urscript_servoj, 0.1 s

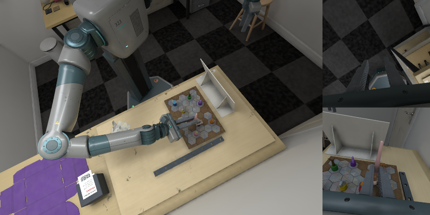R joints 76 60 -99 111 -65 13 136, 624 -148 967, 40 80 -45, 90 -44 1, 12. L joints 110 76 -118 102 93 -80 65, 520 537 977, 1 -1 -100, 64 -77 1, 42. Torso joints 742. Base. Camera 720 -365 1700, -34 22 -91, 77 63 -14
servoj([1.3245, 1.0457, -1.7301, 1.9403, -1.1353, 0.2269, 2.3765]) # right
rq_move(232) # right
servoj([1.9242, 1.3285, -2.0567, 1.7865, 1.6245, -1.4039, 1.1283]) # left
rq_move(171) # left
set_torso([0.742])
set_base([0.000, 0.000, 0.0000])

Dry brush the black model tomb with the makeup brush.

servoj([1.3533, 1.0585, -1.7585, 1.9849, -1.2310, 0.2092, 2.4846]) # right
rq_move(254) # right
servoj([1.9233, 1.3282, -2.0571, 1.7865, 1.6241, -1.4028, 1.1286]) # left
set_base([0.000, 0.000, 0.0001])
